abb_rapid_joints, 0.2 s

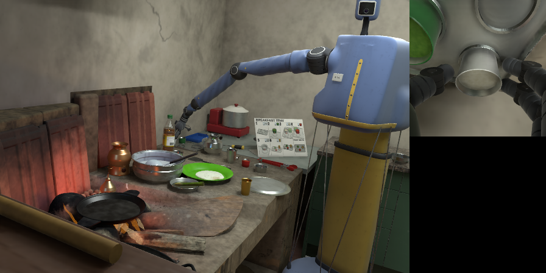R joints 57 76 -141 37 4 24 63, 386 -1240 39, 25 -32 -92, 78 62 0, 62, tips 0 -43 176, 15 42 178, -15 42 178. Torso joints 894. Base. Camera 1909 1068 748, -60 -76 -23, -79 60 8
MoveAbsJ [57.3,75.5,-140.6,36.8,3.9,23.8,63.4], vmax, fine, tool0;
g_MoveTo 62.3;
Set_thumb [0.0,-43.2,176.3];
Set_index [15.2,41.5,177.8];
Set_middle [-15.2,41.8,177.9];
Set_torso [894.1];
Set_base [0.0,0.0,0.0];

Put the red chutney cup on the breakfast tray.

MoveAbsJ [61.8,79.7,-135.2,42.1,-4.2,22.0,53.5], vmax, fine, tool0;
g_MoveTo 63.0;
Set_thumb [0.0,-43.5,176.3];
Set_index [15.2,41.9,177.8];
Set_middle [-15.2,42.2,177.9];
Set_base [0.1,-0.1,0.0];
